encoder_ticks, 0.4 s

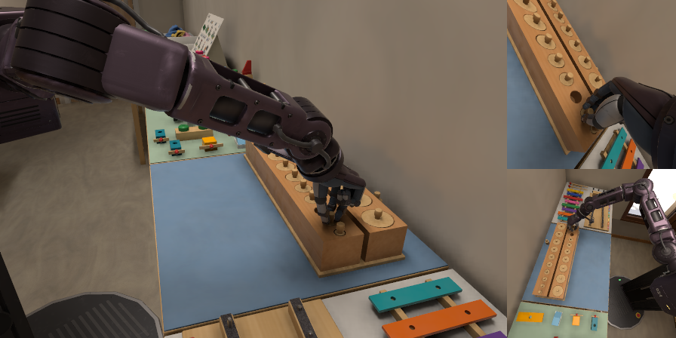R joints 45 109 -74 93 118 -28 -24, 335 -562 81, -1 -2 -100, 100 -7 -1, 7, tips 12 28 105, 20 47 106, 6 49 105, -8 35 49, -18 34 45. Torso joints 544. Base. Camera -116 -827 423, 64 62 -45, 70 -72 -1
2564,3288,1209,3101,3390,1729,1770,7,12,28,105,20,47,106,6,49,105,-8,35,49,-18,34,45,544,0,0,2048

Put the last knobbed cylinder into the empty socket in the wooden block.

2513,3300,1290,3114,3326,1710,1891,28,12,20,105,20,60,105,6,59,105,-8,33,52,-17,32,48,544,0,0,2048
